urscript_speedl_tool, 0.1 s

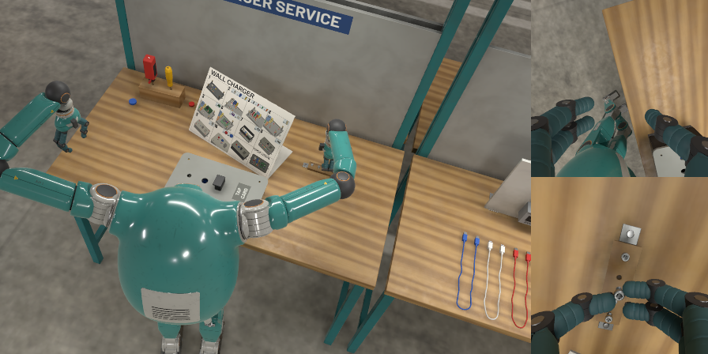R 385 1691 1277, 0 100 1, -2 1 -100, 6, tips 0 -12 129, 12 11 131, -12 10 130. L -542 1420 1123, 0 100 0, 59 0 81, 55, tips 0 37 146, 12 -36 147, -12 -35 146. Base. Camera 1737, 6 81 58, 100 -8 0

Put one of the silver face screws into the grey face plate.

speedl(in_tool([-0.079, 0.024, -0.211, 0.00, 0.00, -0.33]), a=5) # right
rq_move(244) # right
set_thumb([0.000, 0.000, 0.000]) # right
set_index([0.000, 0.000, 0.000]) # right
set_middle([0.000, 0.000, 0.000]) # right
speedl(in_tool([0.000, 0.000, 0.000, 0.00, 0.00, 0.00]), a=5) # left
rq_move(144) # left
set_thumb([0.000, 0.000, 0.000]) # left
set_index([0.000, 0.000, 0.000]) # left
set_middle([0.000, 0.000, 0.000]) # left
set_base([0.000, 0.000, 0.00])
